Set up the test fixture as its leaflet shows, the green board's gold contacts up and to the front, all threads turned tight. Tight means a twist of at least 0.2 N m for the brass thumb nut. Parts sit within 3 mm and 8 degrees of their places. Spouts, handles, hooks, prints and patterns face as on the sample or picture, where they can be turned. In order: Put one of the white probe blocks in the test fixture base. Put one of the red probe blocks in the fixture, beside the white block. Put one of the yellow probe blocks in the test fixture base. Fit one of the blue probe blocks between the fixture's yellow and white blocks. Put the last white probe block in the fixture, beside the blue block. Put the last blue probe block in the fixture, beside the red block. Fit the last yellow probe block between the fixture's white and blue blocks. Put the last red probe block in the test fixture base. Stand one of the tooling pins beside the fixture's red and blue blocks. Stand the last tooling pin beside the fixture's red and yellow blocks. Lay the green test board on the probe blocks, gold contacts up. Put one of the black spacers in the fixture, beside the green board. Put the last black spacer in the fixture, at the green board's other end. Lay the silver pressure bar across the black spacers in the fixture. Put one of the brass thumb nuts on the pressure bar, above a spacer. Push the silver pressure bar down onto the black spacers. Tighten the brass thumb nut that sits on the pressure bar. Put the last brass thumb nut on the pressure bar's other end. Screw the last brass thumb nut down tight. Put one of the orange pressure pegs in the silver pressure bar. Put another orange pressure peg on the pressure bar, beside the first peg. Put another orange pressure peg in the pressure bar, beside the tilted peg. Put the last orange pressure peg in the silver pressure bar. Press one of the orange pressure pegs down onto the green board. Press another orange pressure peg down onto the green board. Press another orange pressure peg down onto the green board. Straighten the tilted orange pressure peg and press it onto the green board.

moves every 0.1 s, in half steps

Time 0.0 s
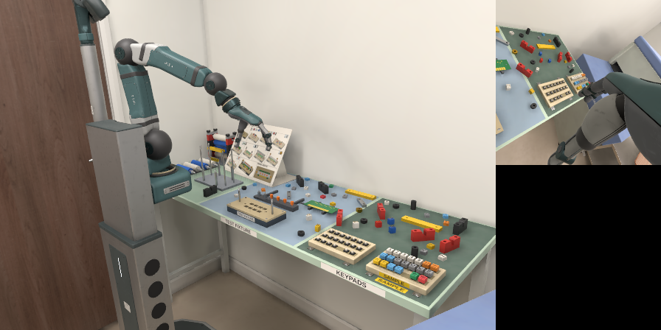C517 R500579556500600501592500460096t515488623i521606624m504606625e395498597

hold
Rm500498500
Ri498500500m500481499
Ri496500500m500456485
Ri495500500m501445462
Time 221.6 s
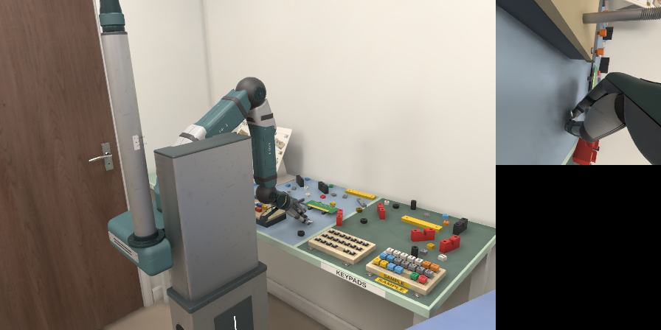C517 R548662578571570489516499599002t515535624i516559626m506545563e501534549

R496512499
R496512499497498501500
hold
hold
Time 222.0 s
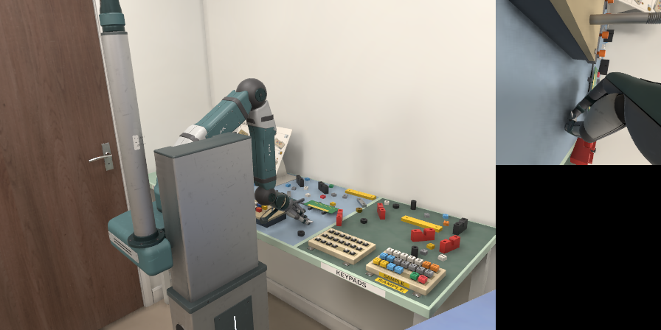C517 R548662578572569489515499599002t515535624i516559626m506545563e502535550

Rt500505499i501493498
Rt500502499i500498499
Rt500499500i500501500
Rt500497500i499503500
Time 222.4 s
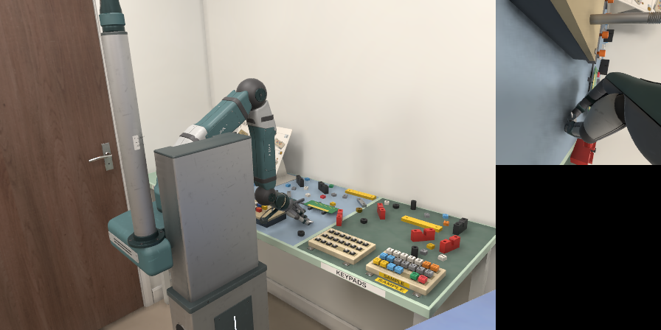C517 R548662578572569489515499599004t515533624i516559626m506545563e502535550

Rt500496500i499505500
R497510501
Ri499505501
Rt501497500i499506501
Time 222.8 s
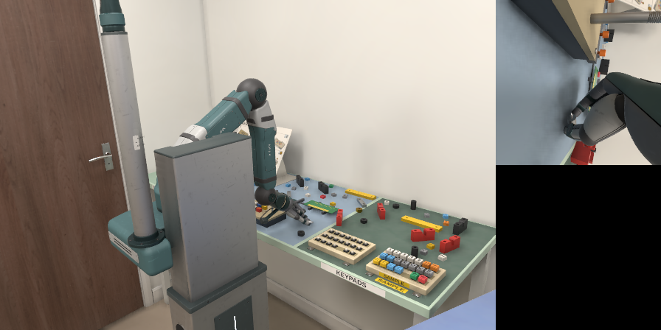C517 R548662578572569489515500599007t515530624i515560625m506545563e502535550

Rt501498500i499507501
R494508501
R493508503i499508501
R493506503i499508501
hold
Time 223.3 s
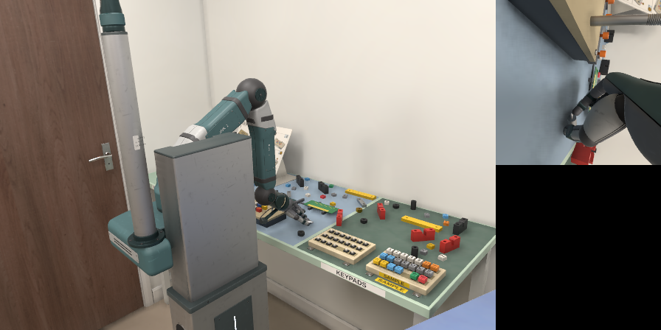C517 R547662578572569489515500599010t514529624i515564625m506545563e502535550

Ri499507501
Rt501501500i500501500m500499511
Rt501506499i501495499m500499510
Rt502510498i502490498m500500504
Rt502511497i502489497m500500497
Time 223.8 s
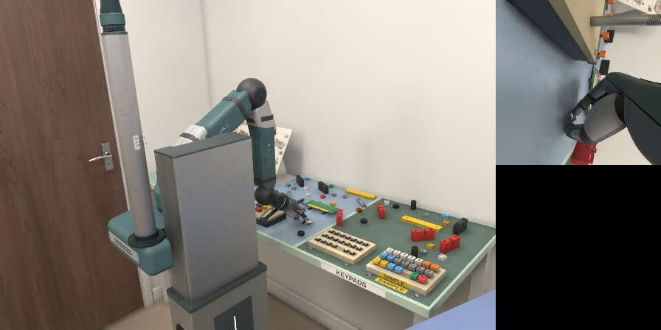C517 R547662578572569489515500599005t515533623i515563625m506543571e501535550

Rm500500497
Ri502490497m500500497
Rt500504499m500500497
Rm500500497
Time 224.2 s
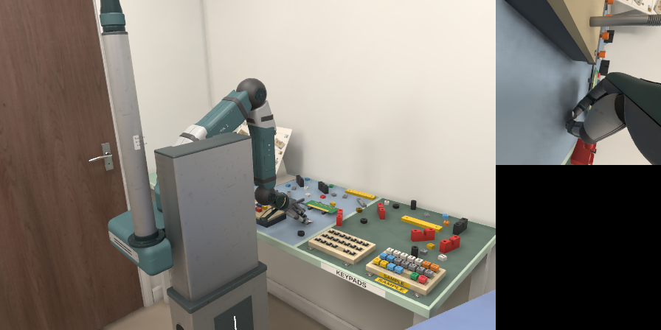C517 R547662578572569489515500599001t516537622i515562625m507544567e501535550

Rm500500497
hold
Rm500501498
hold
R497498498i502490497m500501499
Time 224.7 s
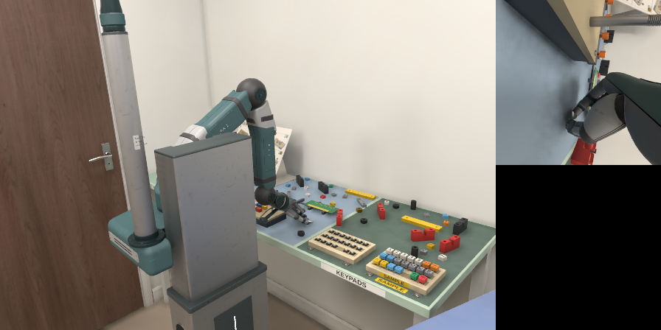C517 R547662578572569489515500599001t516537622i515562625m507544563e501535550

R497490498
R498480499t500505499
R498476499501500503500t500503500i500496499
R500474500503504507500t500501500i499499500
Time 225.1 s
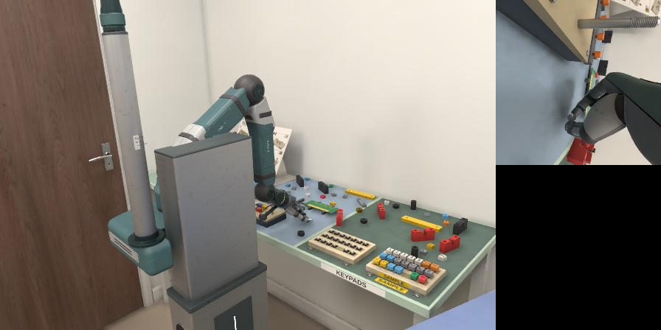C517 R547659578571570489515500599002t515535623i516559624m507545563e499531548

R502474501507510512500m500500502
R504476501513518521500t501503500i500498500
R506482499516524527500m500500502
R507488500518530531500i501496499
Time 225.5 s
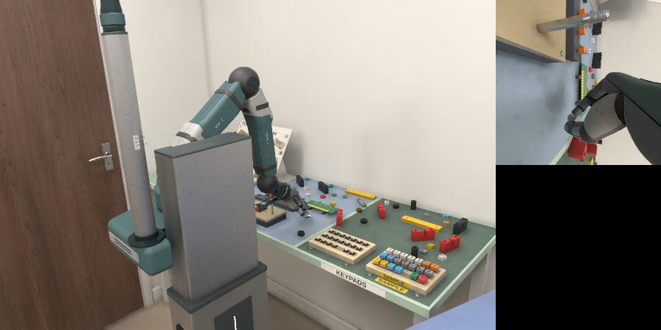C517 R547654578559580487527496596003t515535624i516561625m507545565e496525545

R507488500521534533500t500503499m500500501
R507488500521534533500t500504499i501495499
R506490499519536532500i500496499
R508490498518536531500
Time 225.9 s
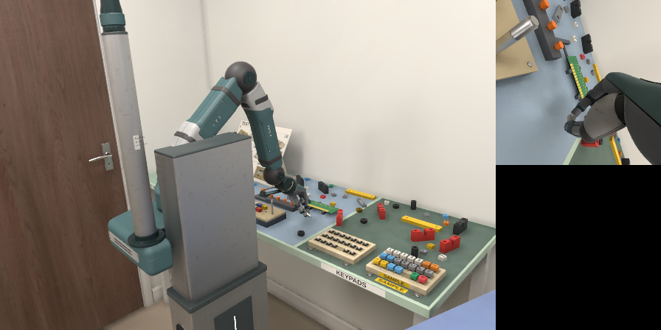C517 R547653578534593488552492585002t515535624i516560625m507545565e494521541

R507490497518536531500
R507490497517538528500
R507490497517538528500
R507492497518540527500
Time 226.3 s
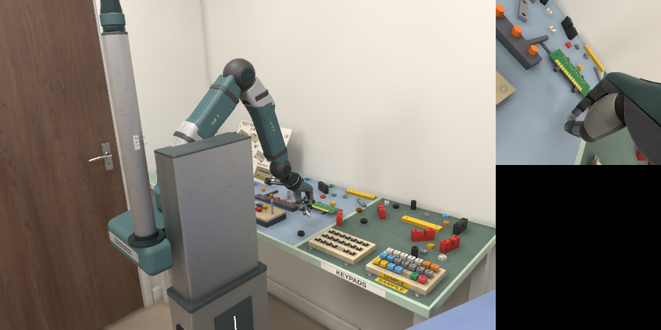C517 R548651578513599494572495569002t515535624i516560625m507545565e493519538

R505492496522540522500
R503494495526540515500
R500496493529540510500
R500496493533540505500
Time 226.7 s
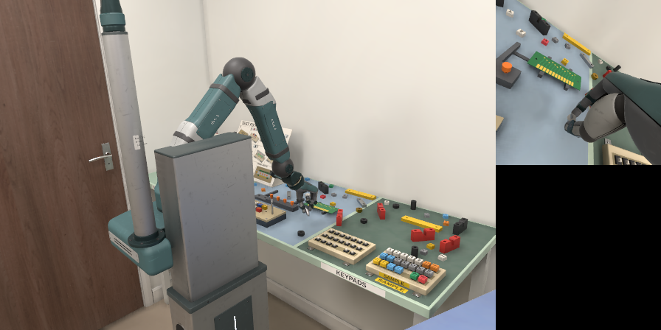C517 R548650578498599512591497540002t515535624i516560625m507545565e493518537

R500496493534538503500
R500498493534538503500
R500500493536536504500
R498500492537536505500
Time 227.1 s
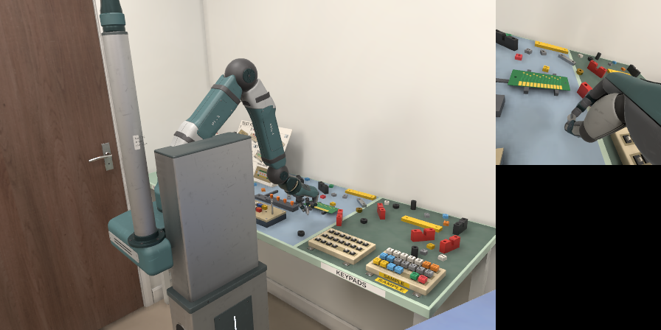C517 R548649577502593537599493512002t515535624i516560625m507545565e495520536

R498500492537534505500
R499498494537532505500
R499500494534528506500
R498500496526522505500
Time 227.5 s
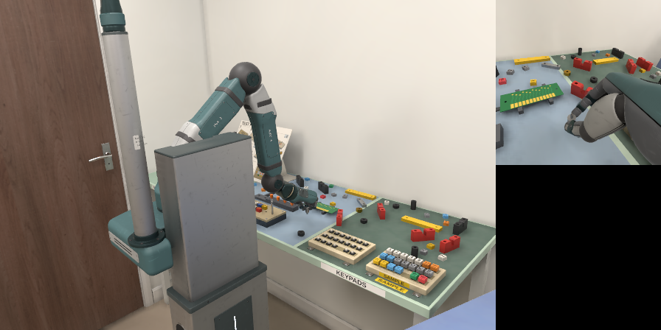C517 R548648577510580559599498487002t515535624i516560625m507545565e498523537

R498500496518514502500
R499500497509506501500
hold
R500500500500500500500
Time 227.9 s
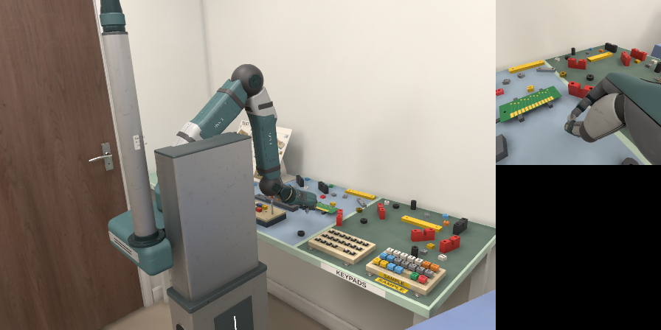C517 R548648577513575565598500481002t515535624i516560625m507545565e499524538

hold
R499498502
R494492513500496500500
R484486528500492500500
R471482551500486500500
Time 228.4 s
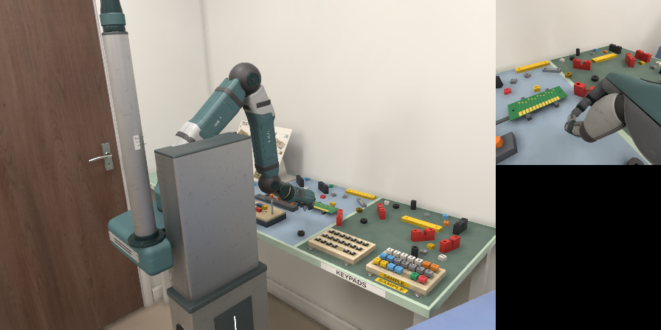C517 R546646581510575565599500484002t515535624i516560625m507545565e497523538

R458480571499480497500
R451484585499476497500
R445492593501476498500t501506498
R445498598501474498500t501507498i501494499m500500499
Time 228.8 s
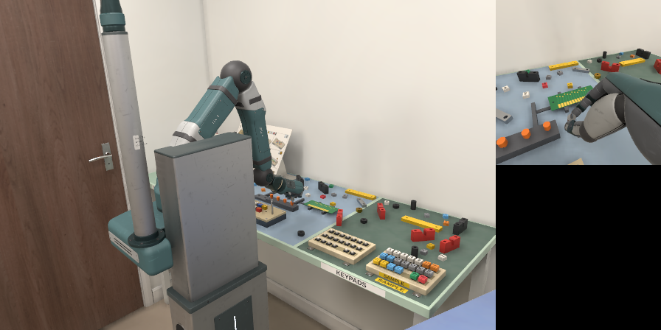C517 R537643596502575566600499499002t515535624i516560625m507545565e491521545

R442500598501474498500t501508497i501493498
R443500597501476498500t501509497i501491497m500500498
R441500595501476498500t501510497i501490497
R440500597501476498500
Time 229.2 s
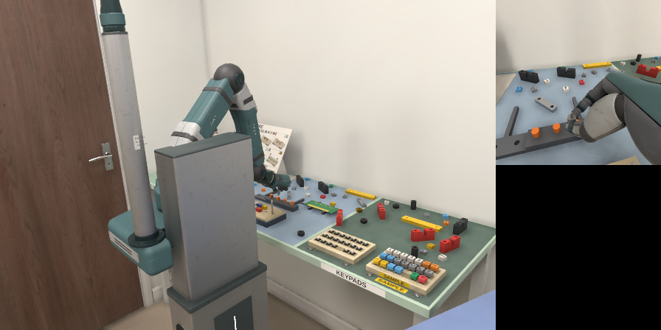C517 R524643616491575565599497517001t516536623i516560625m507545564e484523554

R442500598501478498500
R443502597501478498500i502490497
R442504594502478497500
R447514587501482498500
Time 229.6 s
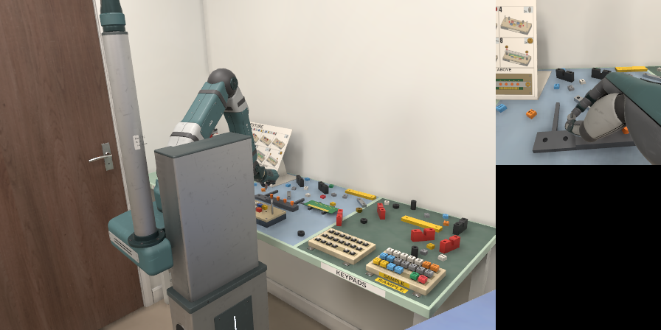C517 R511644638481575563594495534001t516536623i516560625m507545563e478527562

R454524577501484498500
R468532551501490498500
R483532525
R493520507t501508497i501492497
